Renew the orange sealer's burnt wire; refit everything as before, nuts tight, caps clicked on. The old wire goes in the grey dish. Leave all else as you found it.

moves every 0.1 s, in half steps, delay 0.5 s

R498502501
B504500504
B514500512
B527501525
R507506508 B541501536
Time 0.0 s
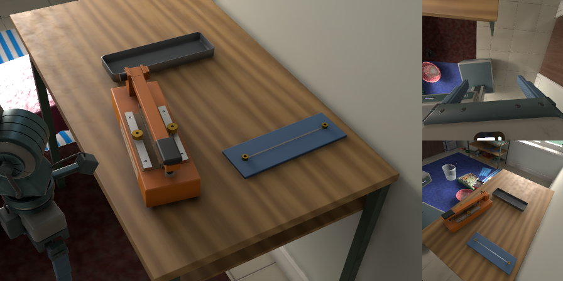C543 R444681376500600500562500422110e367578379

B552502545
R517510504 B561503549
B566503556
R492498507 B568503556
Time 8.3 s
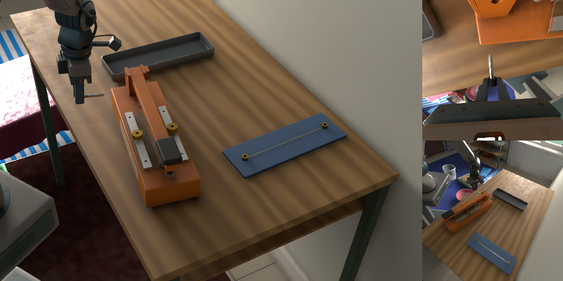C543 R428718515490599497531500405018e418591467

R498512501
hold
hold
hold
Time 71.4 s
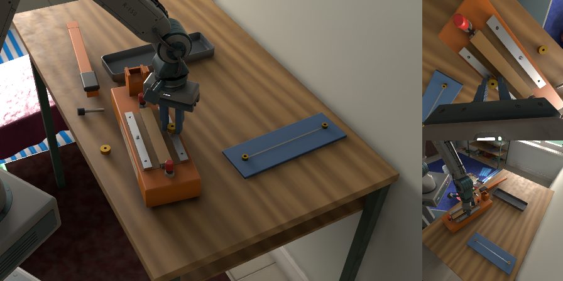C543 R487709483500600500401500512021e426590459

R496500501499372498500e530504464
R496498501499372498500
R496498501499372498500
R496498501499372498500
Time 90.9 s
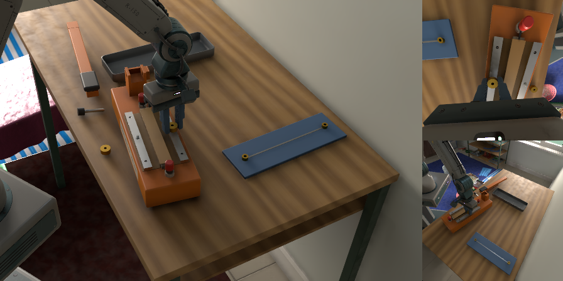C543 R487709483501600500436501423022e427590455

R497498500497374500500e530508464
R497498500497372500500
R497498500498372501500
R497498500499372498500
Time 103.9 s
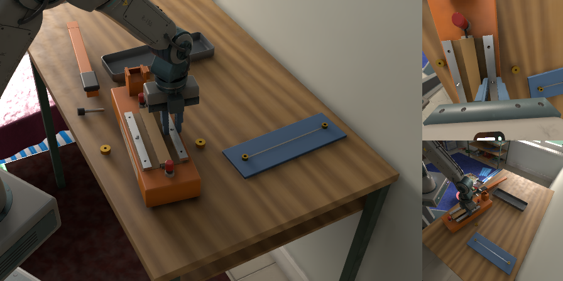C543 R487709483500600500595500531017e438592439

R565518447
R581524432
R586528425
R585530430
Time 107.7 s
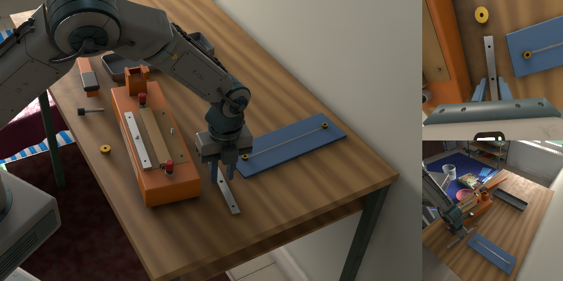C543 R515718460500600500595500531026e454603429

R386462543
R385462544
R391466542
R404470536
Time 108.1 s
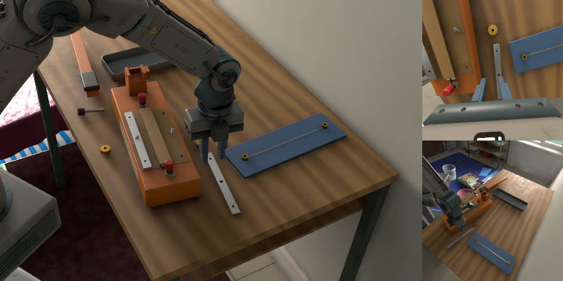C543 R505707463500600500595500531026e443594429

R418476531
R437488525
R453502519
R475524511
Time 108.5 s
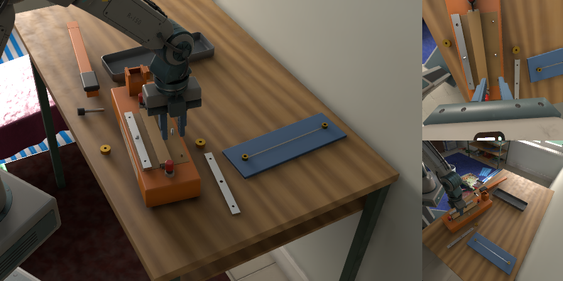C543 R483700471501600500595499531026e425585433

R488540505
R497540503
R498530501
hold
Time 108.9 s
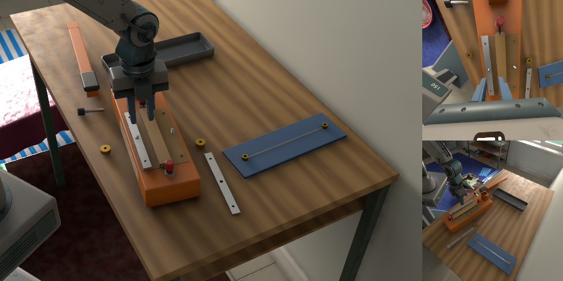C543 R469697476500600500595499531026e415581435

R497506503
hold
hold
hold
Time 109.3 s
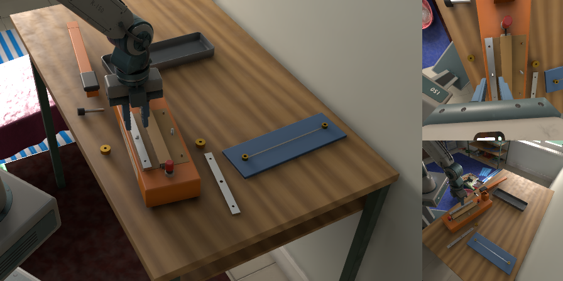C543 R468703476500600500595500531026e419583436

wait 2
R497512503500498500500
R497524503
R498536504497498500500
R498542501
R497536503
R497526500
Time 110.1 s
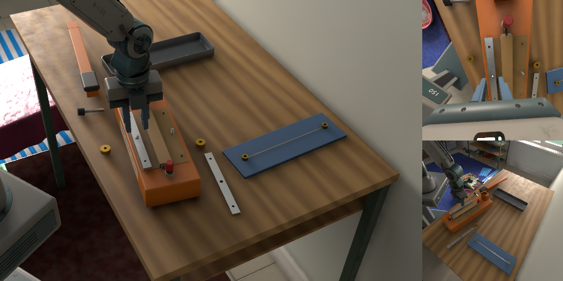C543 R468704477500600500595500531026e420583436

R498514501
hold
hold
R500502503500500500474
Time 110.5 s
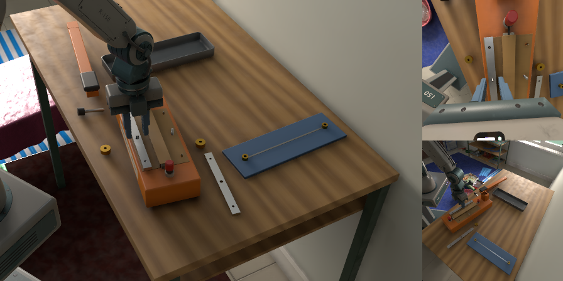C543 R468711477500600499595500532026e426585438

hold
hold
hold
hold
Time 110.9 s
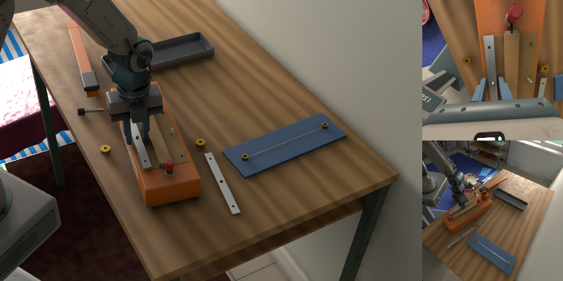C543 R468713477500600499595500533026e427586438

hold
R497494503
R497484503
R498476501
R498472501
R498462501
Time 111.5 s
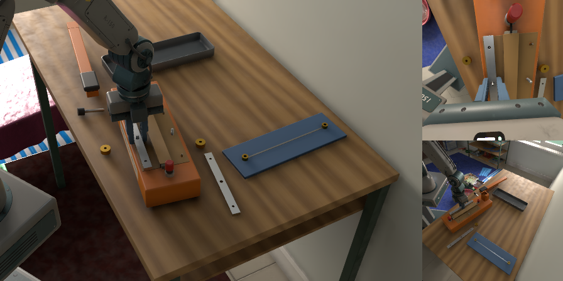C543 R468713477500600499595500533017e427586438

R498448504
R502436509
R509434519
R520452541e515504495
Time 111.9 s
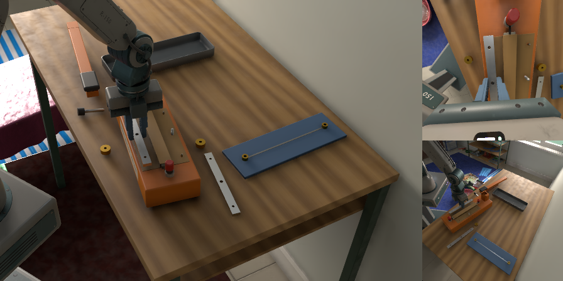C543 R468708477500600499595500533017e424584437

R533472566
R550492592
R562502608
R568506618
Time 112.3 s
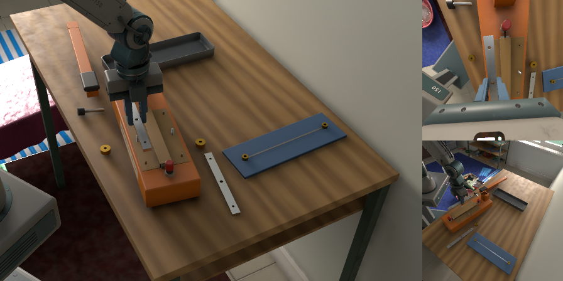C543 R469694479500600499595500533017e415581436

R565508618
R557518609
R546534595
R536564572
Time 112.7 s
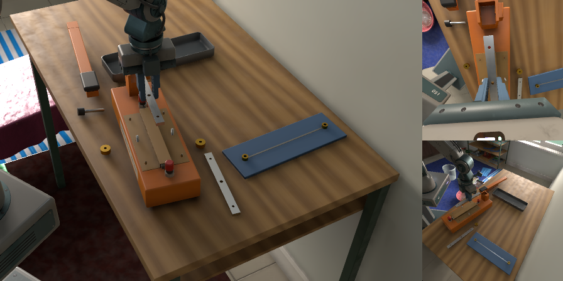C543 R480692497500600499595501533017e428586440

R526590549
R511604525
R502604509e547552518
R498592501500502500500
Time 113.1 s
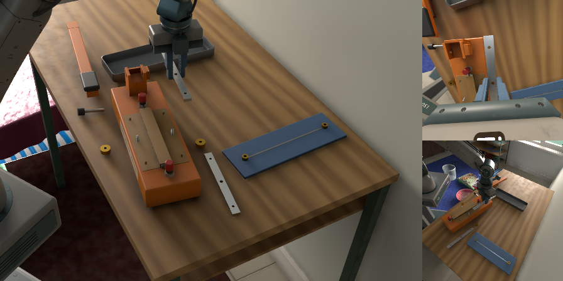C543 R491696518500600499595501533017e443598454

R499576498
R497554500
R496538501
R498524501
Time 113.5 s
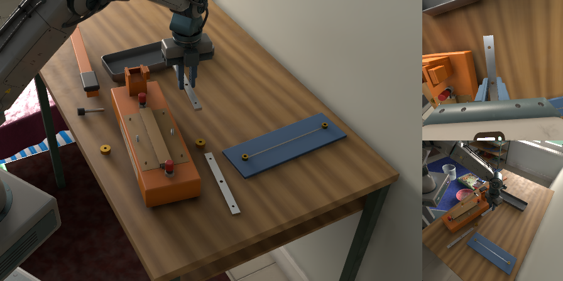C543 R494714523500600499595500533017e452609462

R500520500
R500512500
hold
hold
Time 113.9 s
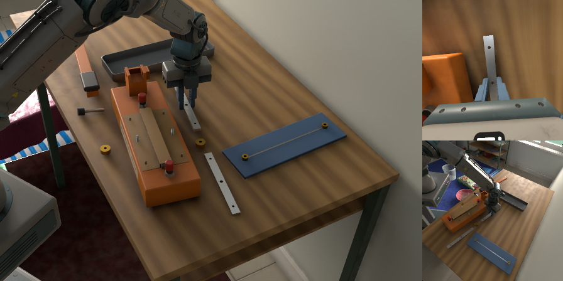C543 R494726522500600499595501532017e456615465

R498502501
hold
hold
hold
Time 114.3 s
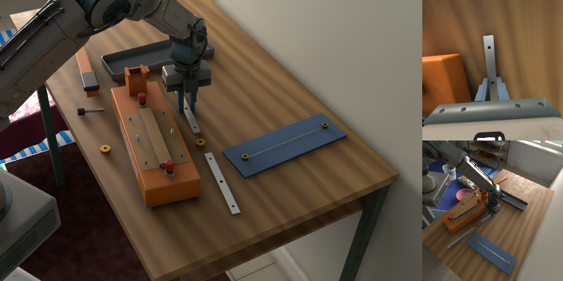C543 R494728522500600499595500532017e456615465

R498502501500500500510
R498502501500500500509
hold
hold
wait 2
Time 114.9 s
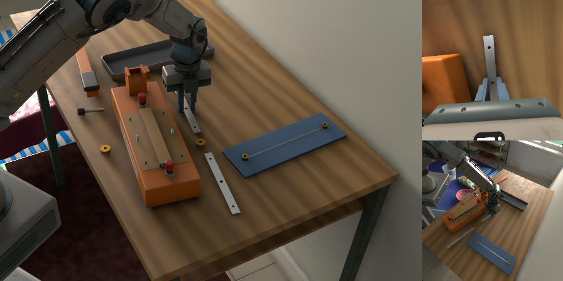C543 R494728522500600499595501532027e456615465

R498496501
R497486500499500498511
R497466500
R497446500
R495434491
R489434475
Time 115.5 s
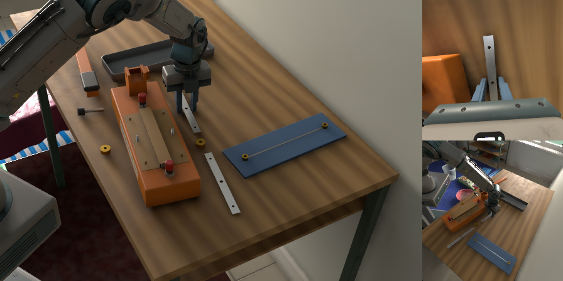C543 R494727522500600499595501532026e456615465

R477444449
R469452424500498500500
R461456406
R458456399
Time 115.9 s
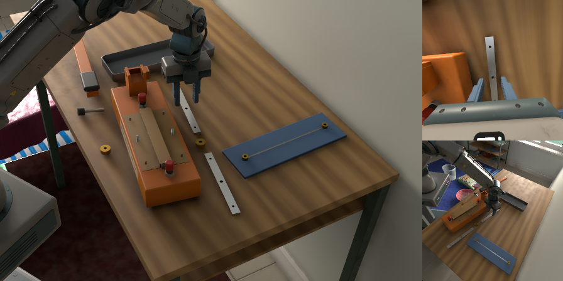C543 R494716521500600499595500532037e452610462

R458458399
R460460405501500502500
R466466418
R474474433
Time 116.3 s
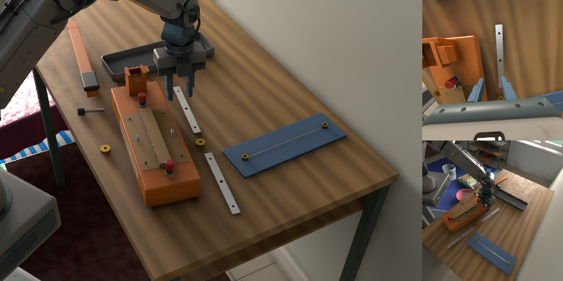C543 R489707508501600499595500533037e444598451

R479488452
R486504465
R491524481
R496540493
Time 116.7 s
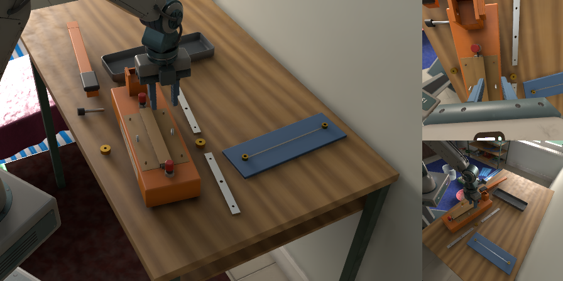C543 R481698488500600500595500532037e430587439

R497540500
R498528501
hold
R498506501
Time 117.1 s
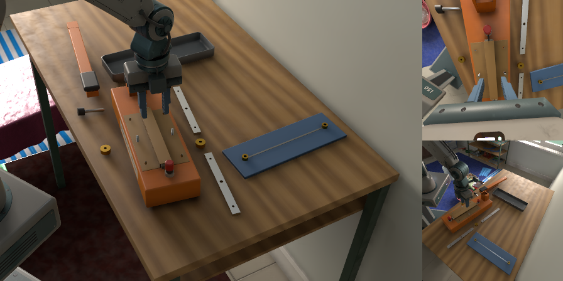C543 R478699480500600500595500533037e425584436

hold
hold
hold
hold
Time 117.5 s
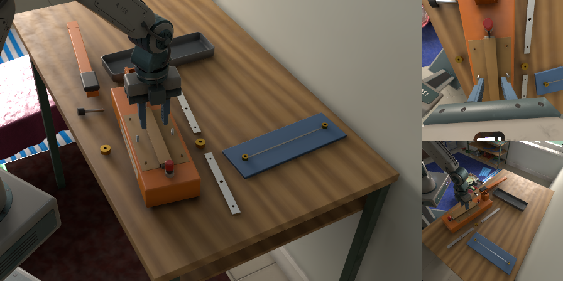C543 R477704480500600500595500533037e428586437

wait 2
R500510503
R500520503
R498534501e536516496
R498540501e537518497
R498534501e533516498
R498524501e524514498
R497512503e517508496
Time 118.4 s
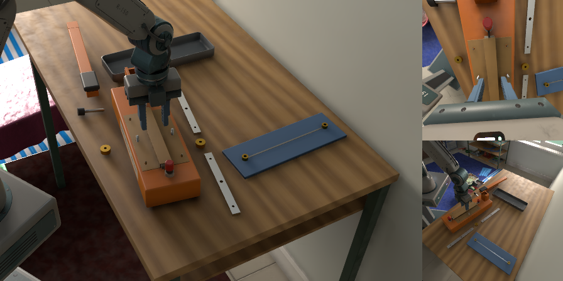C543 R478706480500600500595500532037e429587437

Re513506494
hold
hold
R498502501499502498463
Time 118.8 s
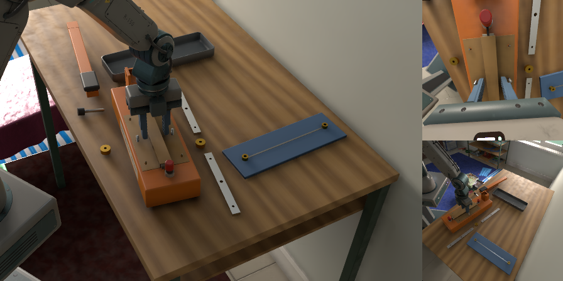C543 R478711480500600500595500533037e434589438

hold
R498502501500500500500
hold
hold
hold
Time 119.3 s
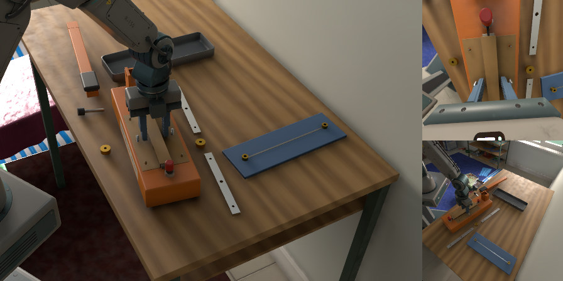C543 R478712480500600499595500532026e434589438

R498496501
R498486501
R498478501
R498472504
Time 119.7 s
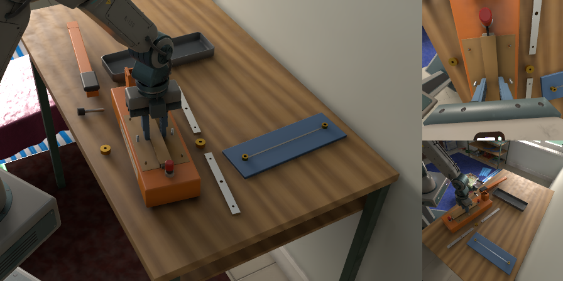C543 R478712480500600499595500532026e434589438

R498464504
R501456504
R509460513
R522470529
R540486550
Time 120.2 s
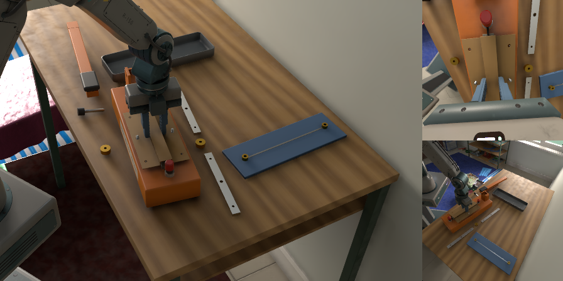C543 R478708480500600500595500532026e431587437

R558496567
R572504583
R581504594
R586502600
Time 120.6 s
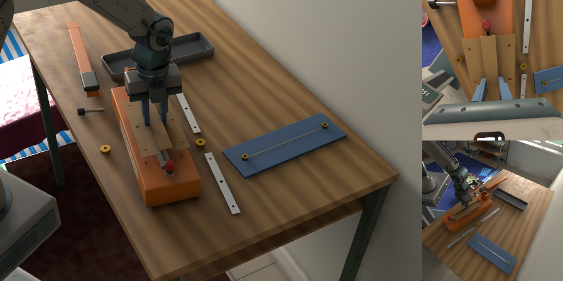C543 R480700483500600500595500532026e428586436

R586502600
R580506595e576582554
R573516585
R559534568
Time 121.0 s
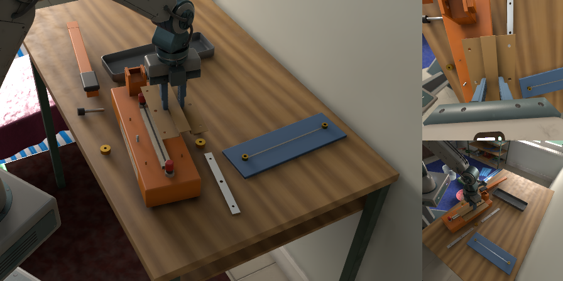C543 R494699498500600499595501532026e441594444

R543556550
R523578530
R510590515
R501584504
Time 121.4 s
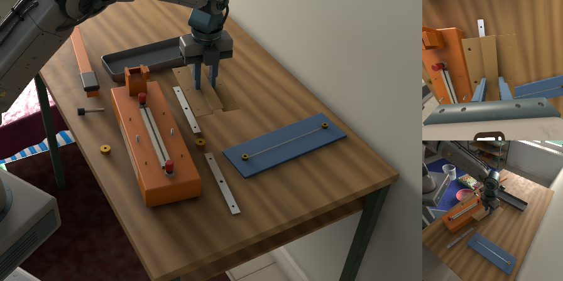C543 R509699515499600499595501532026e455609457

R498568501
R497550500
R499536498
R498526501
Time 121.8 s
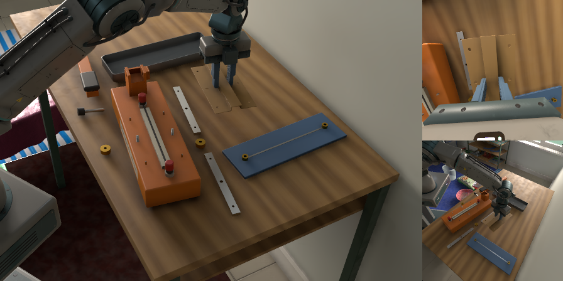C543 R517711524500600499595500532026e462622464

R498518501
hold
hold
R497504500
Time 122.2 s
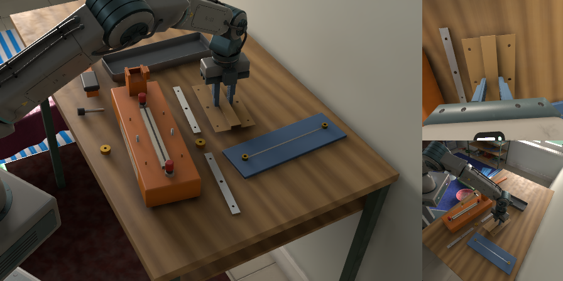C543 R517725524500600500595500532026e464626466

hold
hold
R498504501500502500511
hold
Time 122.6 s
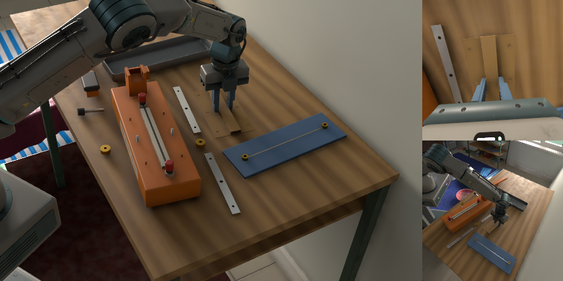C543 R517727524500600499595500532026e464627466

R498504501
hold
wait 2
R498492501
R498480501500500500494
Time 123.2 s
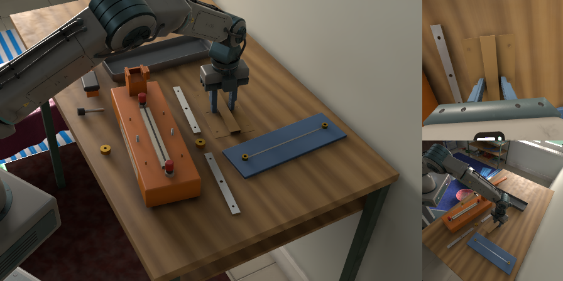C543 R517727524500600500595500531037e464628466

R497460500500506500500
R495448494500514500500
R489448478499520498500
R479458457500526500500
R469464434500536500500
R462466414500546500500e472436437
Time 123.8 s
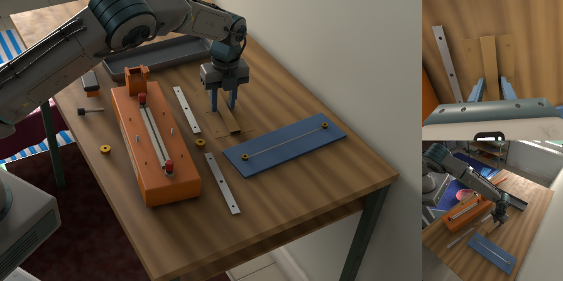C543 R517724524500600500595500531031e463626466

R456462398500556500500
R453460390500566500500
R452458386500572500500
R452458386498576501500
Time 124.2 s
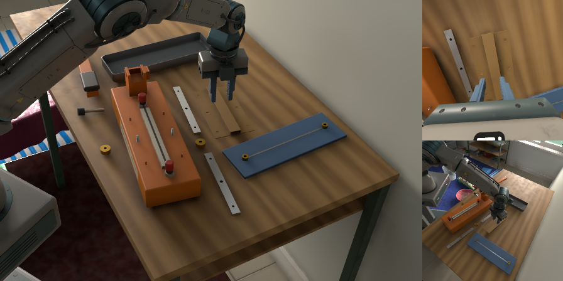C543 R514714518500600500599500516031e458615460

R452458386500576503500
R452460386501574502500
R454462392500568500500
R456464400498560501500
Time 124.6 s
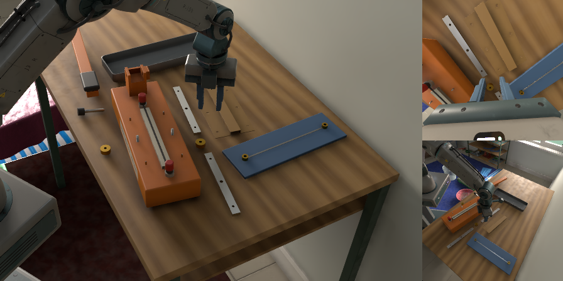C543 R506706497501600500597499475031e446598448

R462468414498548501500
R468474427498538501500
R474486443500530500500
R480502459500524500500
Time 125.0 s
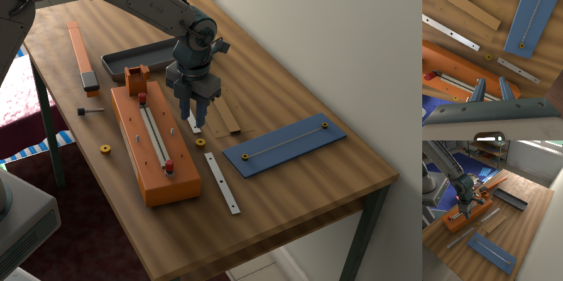C543 R495697471501600500567500426031e429587439

R488524476500518500500
R495540491498514501500
R499540498498510501500
R500528503
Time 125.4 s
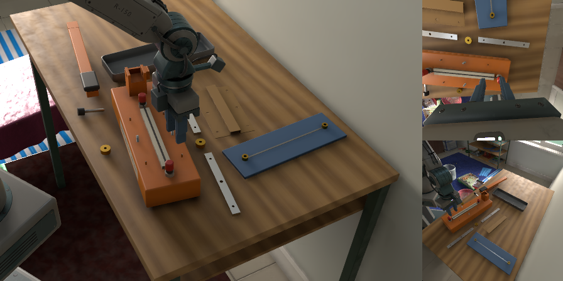C543 R488691455501600500543500410031e418582434

hold
R497506503
hold
hold
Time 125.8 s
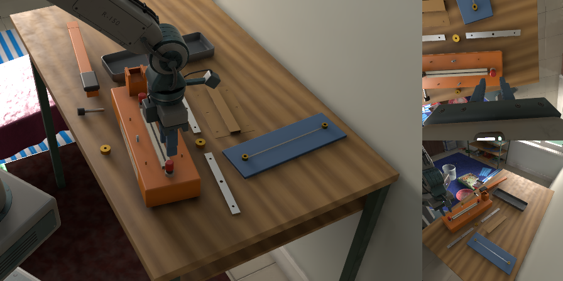C543 R487697452500600500533500405031e419582434

hold
hold
hold
hold
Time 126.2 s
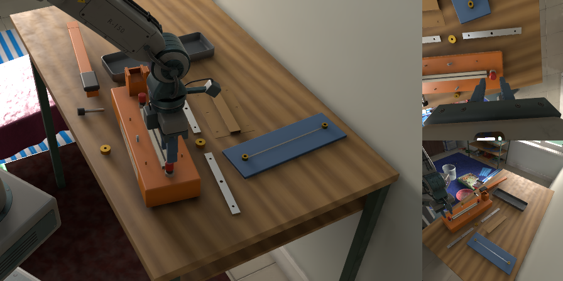C543 R487699452500600500532500405031e420583434

R498512501
R498522501
R498534501
R498540501
R498536501
R498524501
R498512501
hold
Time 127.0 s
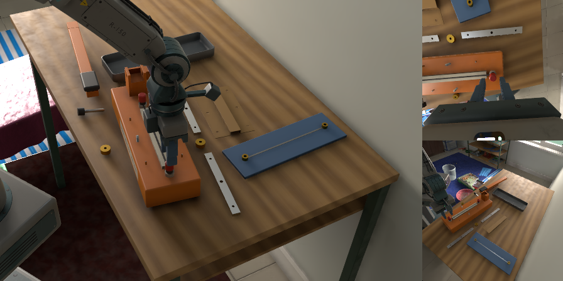C543 R487702452500600500532500405031e423584435

R498502501
R498502501500500500469
hold
hold
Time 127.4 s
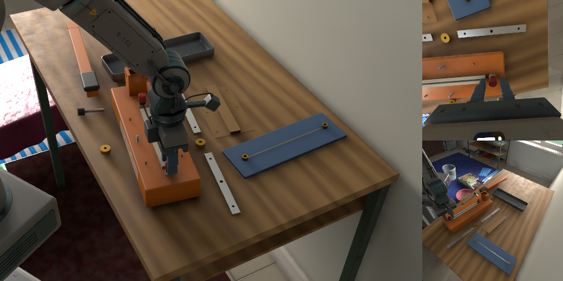C543 R487708452500600500532500405031e426585435

hold
hold
hold
R498494501
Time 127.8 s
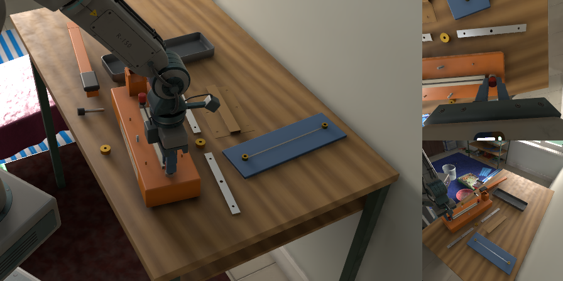C543 R487708452500600500532500405017e427585435

R498484501
R498472501
R498468501
R506472495
R517480486
R536496469e537514479
R551512456
R562530444
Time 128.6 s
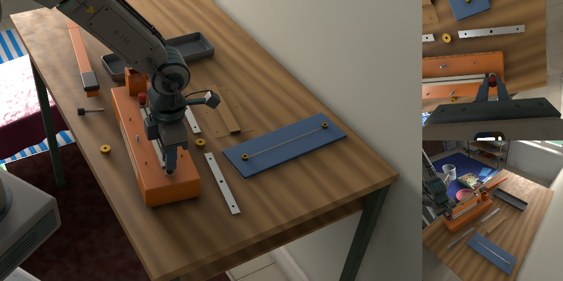C543 R487704452500600500532500405017e423584435

R561546445
R545566461
R526582478
R509584492
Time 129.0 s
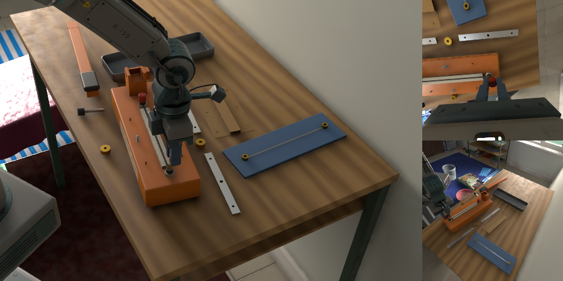C543 R492700447500600500532500405017e426585432

R502574499
R498556501
R497540503
R497526503
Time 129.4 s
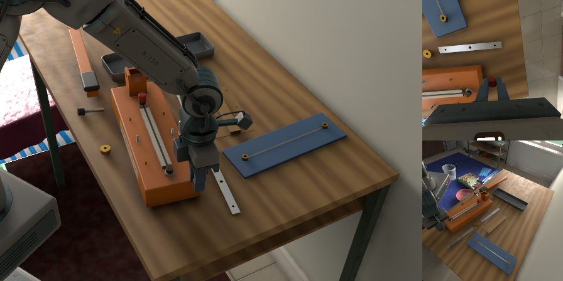C543 R503711438500600500532500405017e440592429

R497520503
hold
hold
R498506501
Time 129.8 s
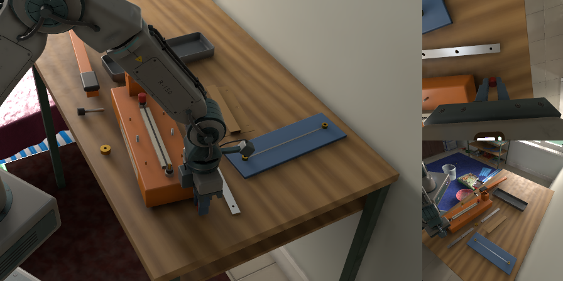C543 R504724437500600500532500405017e447597430

hold
hold
R498502501
hold
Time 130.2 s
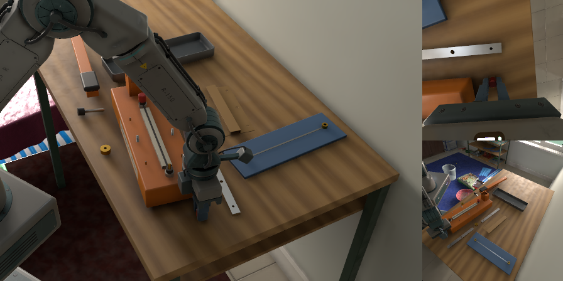C543 R504727437500600500532500405017e448598430

hold
hold
R498502501500500500514
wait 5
R498492501
